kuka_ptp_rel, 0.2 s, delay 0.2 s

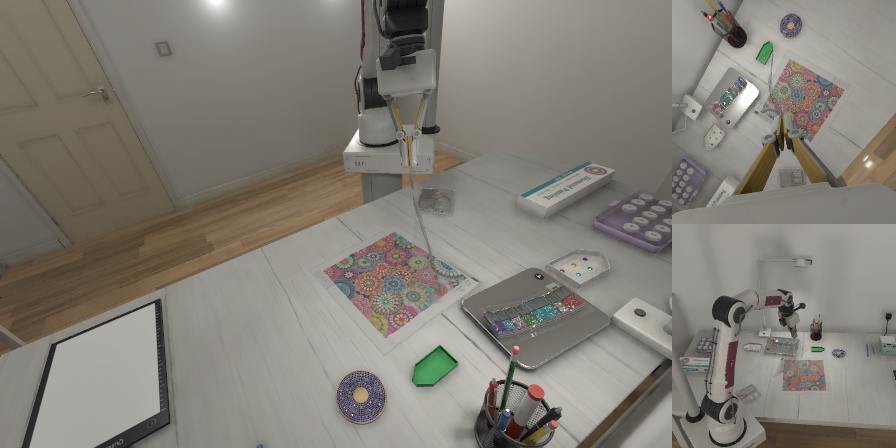R joints -17 17 98 0 49 16, 547 156 300, 27 8 -96, 3 -100 -7, 1. Camera 1106 202 561, -75 -29 -59, -28 95 -12

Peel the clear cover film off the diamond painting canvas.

PTP_REL {A1 2.91, A2 -1.51, A3 4.84, A4 -0.30, A5 -1.41, A6 -2.84}
GRIP(2.5)
